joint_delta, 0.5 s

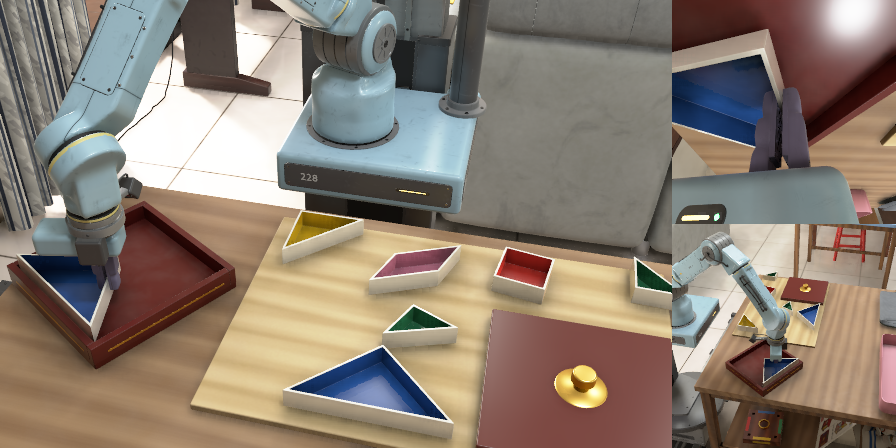R joints 22 45 1 91 -15 51 -47, 585 -207 54, -1 0 -100, -23 97 0, 2. Torso joints 483. Camera 1252 257 718, -78 -19 -60, -24 97 1

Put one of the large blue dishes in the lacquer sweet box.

R500516499498504481506498
